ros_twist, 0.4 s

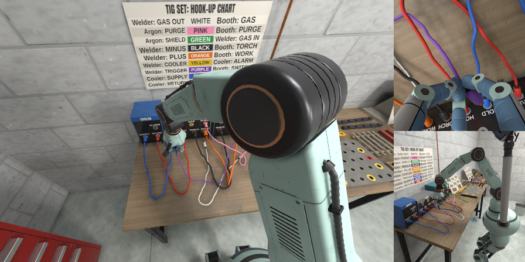R 464 238 147, 13 2 -99, 79 61 12, 0, tips 0 -4 147, 10 6 147, -6 3 149. Base. Head -8 46. Camera 52 199 685, 69 -10 -72, -14 -99 0

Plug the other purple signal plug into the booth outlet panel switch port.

twist: {linear: {x: 0.126, y: -0.020, z: 0.066}, angular: {x: 0.00, y: -0.02, z: -0.44}}
gripper: {position: 0.041}
thumb: {thumb_x: 0.000, thumb_y: 0.000, thumb_z: 0.000}
index: {index_x: 0.000, index_y: 0.000, index_z: 0.000}
middle: {middle_x: 0.000, middle_y: 0.000, middle_z: 0.000}
cmd_vel: {linear: {x: 0.000, y: 0.000}, angular: {z: 0.000}}
head: {pan: 0.00, tilt: 0.00}
